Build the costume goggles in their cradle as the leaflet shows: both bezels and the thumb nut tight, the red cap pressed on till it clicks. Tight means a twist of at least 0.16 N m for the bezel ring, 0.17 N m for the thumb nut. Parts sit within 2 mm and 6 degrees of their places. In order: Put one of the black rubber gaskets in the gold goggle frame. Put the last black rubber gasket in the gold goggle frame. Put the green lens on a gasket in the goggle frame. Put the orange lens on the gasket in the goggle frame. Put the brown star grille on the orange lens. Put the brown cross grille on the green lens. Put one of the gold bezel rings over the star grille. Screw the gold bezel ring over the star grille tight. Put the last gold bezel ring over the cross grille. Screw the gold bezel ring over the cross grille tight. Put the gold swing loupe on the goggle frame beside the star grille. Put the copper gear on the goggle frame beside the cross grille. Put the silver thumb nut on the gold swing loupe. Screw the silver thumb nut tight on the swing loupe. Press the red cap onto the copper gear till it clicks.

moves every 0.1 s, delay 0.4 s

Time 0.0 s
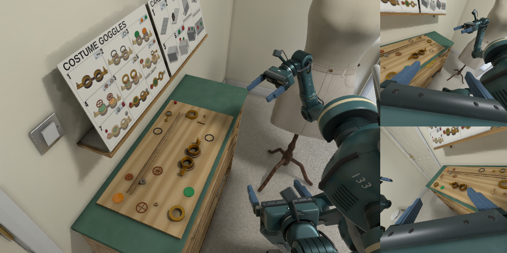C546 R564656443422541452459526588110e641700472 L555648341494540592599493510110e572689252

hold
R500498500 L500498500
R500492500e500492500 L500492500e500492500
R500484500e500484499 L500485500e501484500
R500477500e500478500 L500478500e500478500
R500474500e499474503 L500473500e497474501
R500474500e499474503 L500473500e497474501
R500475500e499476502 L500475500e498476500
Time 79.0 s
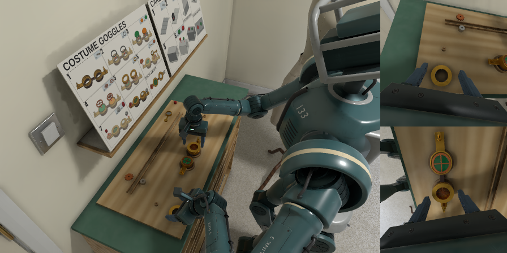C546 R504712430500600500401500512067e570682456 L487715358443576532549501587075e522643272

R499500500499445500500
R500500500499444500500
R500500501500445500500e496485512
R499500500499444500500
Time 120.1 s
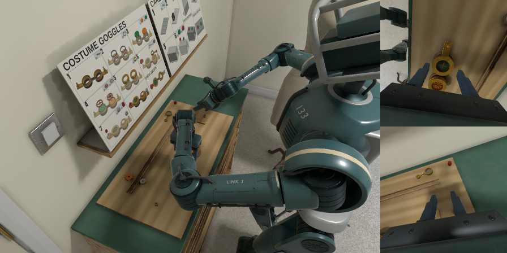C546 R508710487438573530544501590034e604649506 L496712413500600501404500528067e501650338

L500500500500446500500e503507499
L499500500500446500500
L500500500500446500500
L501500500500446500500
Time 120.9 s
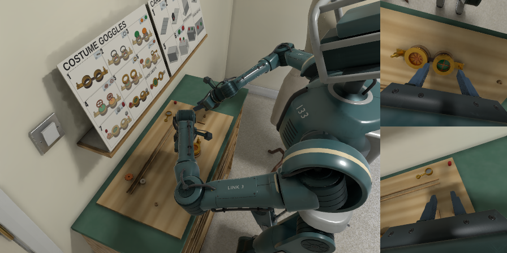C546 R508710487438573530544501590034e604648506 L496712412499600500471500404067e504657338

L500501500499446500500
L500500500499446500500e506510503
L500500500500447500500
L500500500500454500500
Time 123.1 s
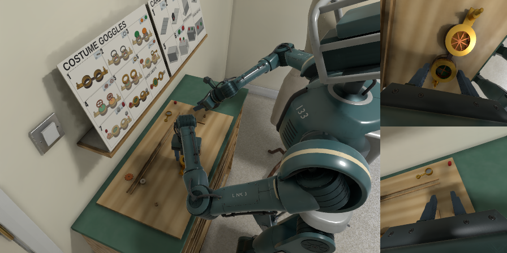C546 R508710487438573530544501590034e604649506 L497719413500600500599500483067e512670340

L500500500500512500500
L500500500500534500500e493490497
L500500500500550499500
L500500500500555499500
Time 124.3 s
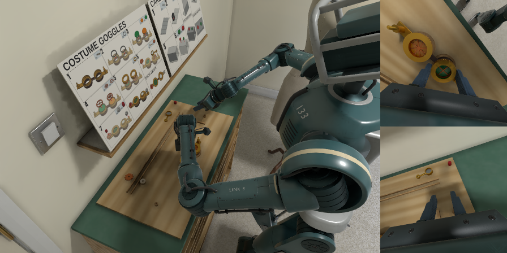C546 R508710487438573530544501590034e604649506 L497719413500600499507499400058e507662339

L500500500500556500500
L500500500500557500500
L500500501500556500500e496489501
L500500501501556500500
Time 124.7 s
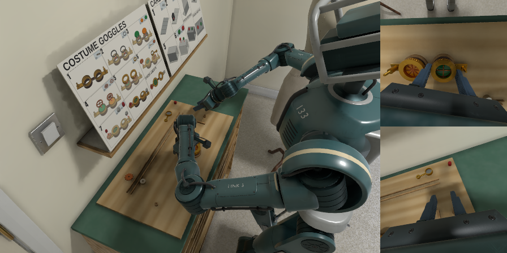C546 R508709487438573530544500590034e604648506 L497719413500600499433499426058e505657339

L500500500501557500500
L500500500500556500500
L500500500500556500500
L501500500500556500500e496489502
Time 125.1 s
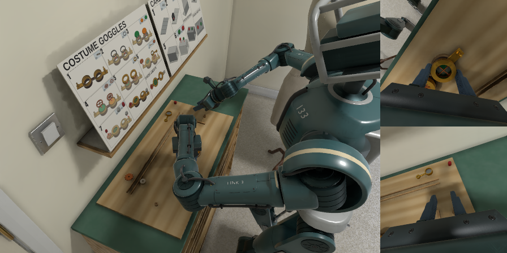C546 R508709487438573530544500590034e604648506 L497719413499600499400499498058e503654339

L501500500500556500500
L501500500500556500500
L500500500500557500500
L500500500500556500500
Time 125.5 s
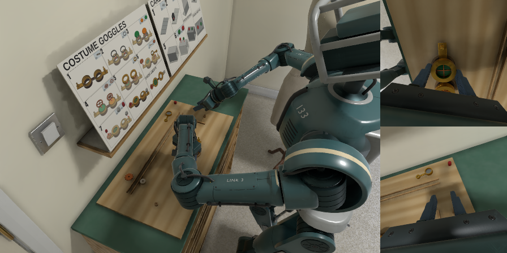C546 R508710487438573530544501590034e604648506 L497719413499600500430500571058e502651339

L500500500500556500500
L500500500500556500500e498492502
L500500500500556500500
L500500500500556500500
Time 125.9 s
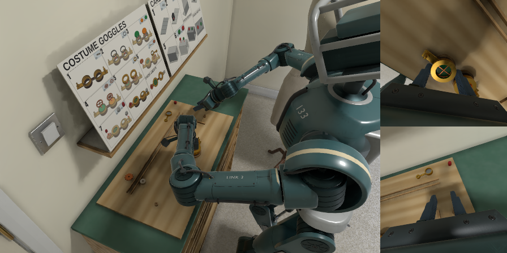C546 R508710487438573530544501590034e604649506 L497719413499600500503500600058e501647340

L500500500500544500500
L500500499500523500500
hold
hold
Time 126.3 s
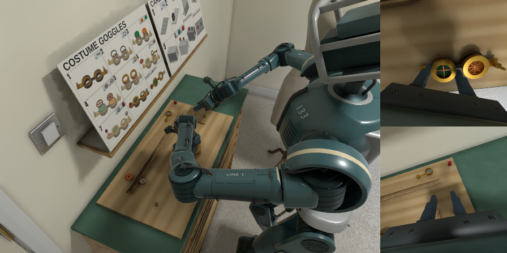C546 R508710487438573530544501590034e604649506 L497719413500600500574500567058e500645340

L500500500
L500500500500500500509
hold
hold
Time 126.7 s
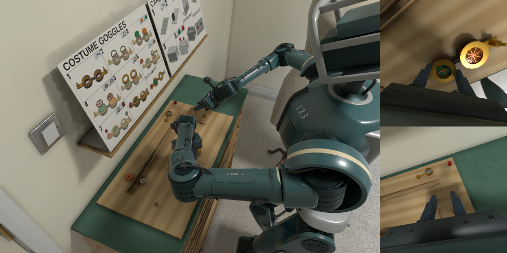C546 R508710487438573530544501590034e604649506 L497719413500600500591500541058e500644341

hold
L500493500
L499481500
L499478500500488499500
L499487500500467499500e498493499
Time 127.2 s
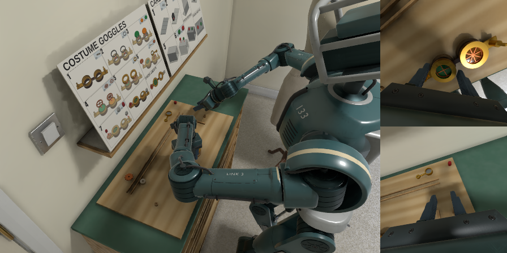C546 R508710487438573530544501590034e604648506 L497719413500600500591500541067e500644340

L500497500500451499500
L500500501499446500500
L500500500499445500500
L500500500500445500500
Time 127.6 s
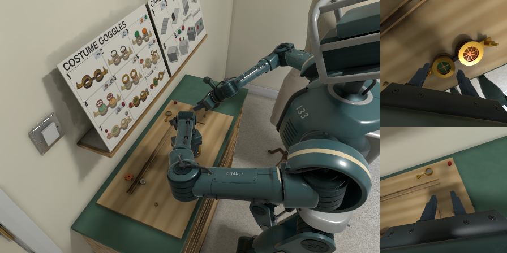C546 R508709487438573530544501590034e604648506 L497713413500600500589500547067e499642340

L500500500500445500500e501504499
L500501500500445500500
L500500500499445500500
L500500500499446500500
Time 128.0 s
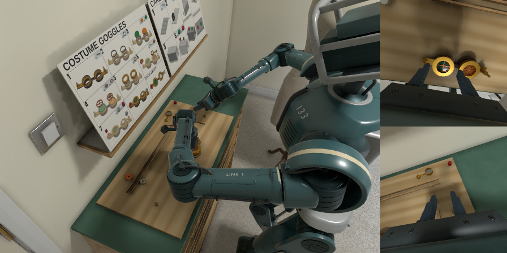C546 R508710487438573530544501590034e604649506 L497712413500600500534500594067e500642339

L500500501500446500500e501504500
L500501500500445500500
L500500500500445500500
L500500500500445499500
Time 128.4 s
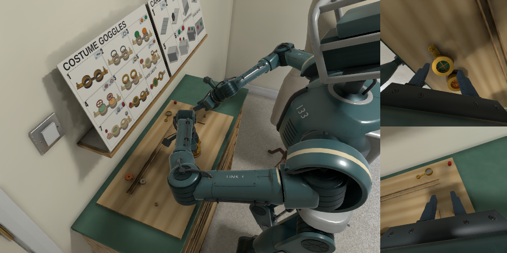C546 R508709487438573530544500590034e604648506 L497712413500600500456500590067e500645339

L500500500500445499500e502506499
L500500499499445500500
L500500500499446500500
L501500500500445500500
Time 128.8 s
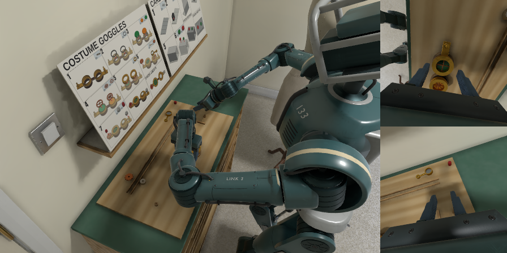C546 R508710487438573530544501590034e604648506 L497712413499600500405499532067e501647339

L500500500500445500500e502507499
L500500500500446500500
L499500500500445500500
L500500500500445500500
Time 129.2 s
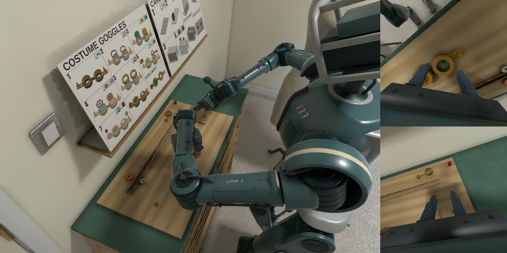C546 R508709487438573530544501590034e604648506 L497712413500600500410500456067e502650338

L500500500500445499500e504508501
L500500500500446499500
L500500500500445500500
L500500500499445500500e504509501
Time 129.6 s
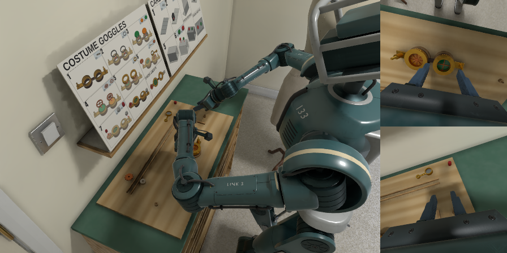C546 R508710487438573530544501590034e604649506 L497712413500600500468500405067e503654338

L500500500499445500500
L500500500500445500500
L501504500500458500500
L500509500500478500500
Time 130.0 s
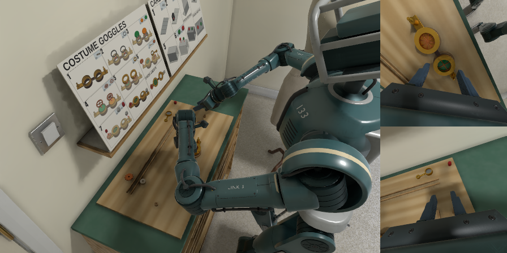C546 R508710487438573530544500590034e604648506 L497712413500600500545500411067e505658338

L500514500
L500516500
L500513500
hold
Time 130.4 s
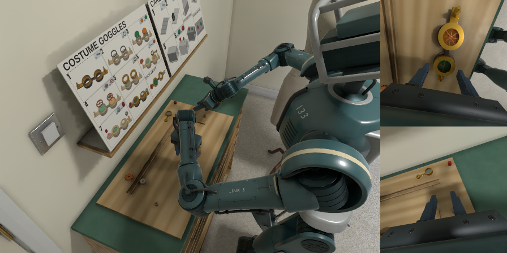C546 R508709487438573530544501590034e604648506 L497712413500600500593500464067e507662339

hold
hold
L500500500500500500489
hold
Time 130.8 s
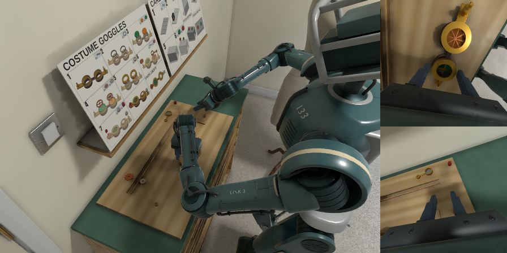C546 R508710487438573530544500590034e604648506 L497718413500600500595500470067e509665339

hold
hold
L500500500500512500500e497494500
L500500500500533500500
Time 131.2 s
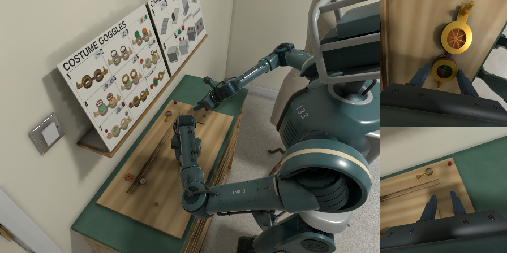C546 R508710487438573530544501590034e604648506 L497719413500600500595500469061e509665339

L500500500501549500500
L500500500501554500500
L500500500500555501500e493488500
L500500500500556501500
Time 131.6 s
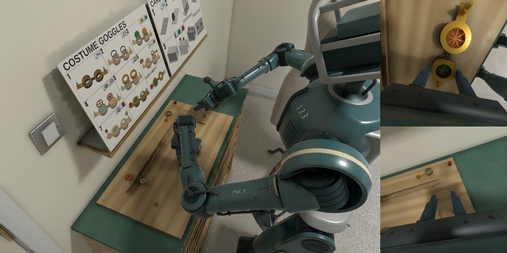C546 R508709487438573530544500590034e604648506 L497719413500600500593500464058e508664339

L500500500501555500500
L500500500501555500500
L500500500501556500500e495489501
L500500500501556500500
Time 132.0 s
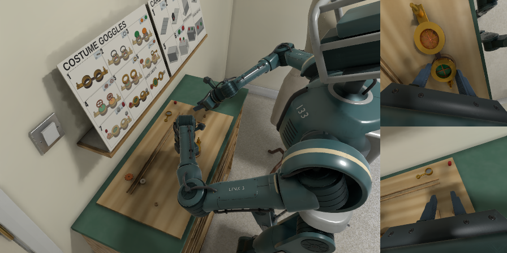C546 R508710487438573530544501590034e604648506 L497719413500600500544500410058e506660338

L500500500501555500500
L500500500501555500500
L500500500500555500500
L500500500500556500500e497491502
